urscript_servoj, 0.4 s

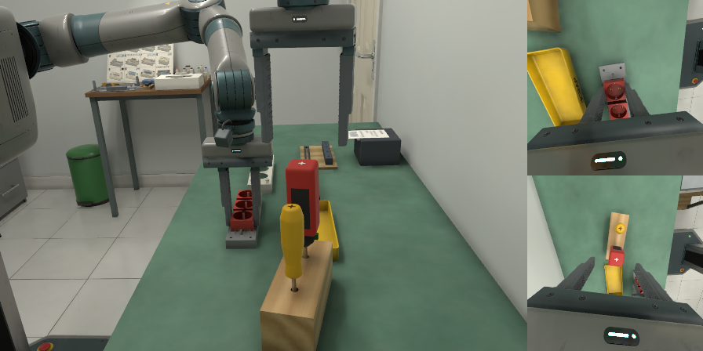R joints 118 29 -116 72 -64 87 -41, 716 -240 268, 0 0 -100, -98 21 0, 94. L joints 99 7 -112 89 99 -69 168, 597 -45 37, 0 0 -100, -100 0 0, 43. Torso joints 646. Base. Camera 697 -825 443, -6 93 -37, 100 5 -4
servoj([2.0571, 0.4978, -2.0200, 1.2511, -1.1122, 1.5215, -0.7090]) # right
rq_move(67) # right
servoj([1.7213, 0.1199, -1.9597, 1.5500, 1.7310, -1.2035, 2.9406]) # left
rq_move(168) # left
set_torso([0.646])
set_base([0.000, 0.000, 0.0000])

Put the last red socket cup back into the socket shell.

servoj([2.0569, 0.4974, -2.0199, 1.2500, -1.1120, 1.5219, -0.7097]) # right
servoj([1.7195, 0.1211, -1.9597, 1.5513, 1.7287, -1.2003, 2.9411]) # left
rq_move(147) # left
set_base([0.000, 0.000, -0.0004])
